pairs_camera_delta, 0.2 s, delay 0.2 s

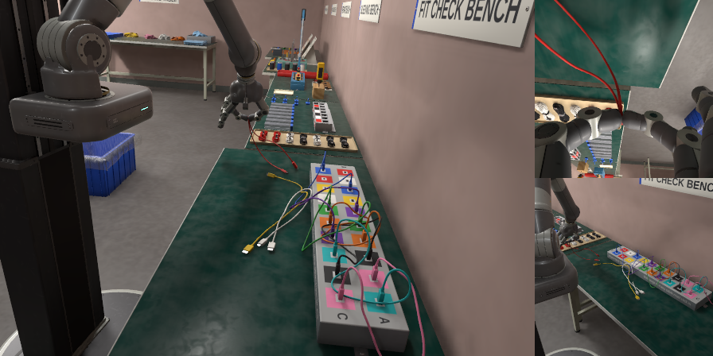R -72 -214 1449, -1 63 77, -100 -5 3, 0, tips 0 -15 159, 30 95 176, 0 7 161, -30 94 176. Base. Camera 1280, 6 -92 -39

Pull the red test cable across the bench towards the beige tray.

position x=-43 y=+53 z=+34 rotation rx=+0.4 ry=-0.2 rz=+2.9 grip=+1 thumb thumb_x=+0 thumb_y=+7 thumb_z=-3 index index_x=+0 index_y=+0 index_z=+0 middle middle_x=+0 middle_y=-9 middle_z=-5 ring ring_x=+0 ring_y=+0 ring_z=+0 | base forward=+0 left=+0 turn_left=+0.0
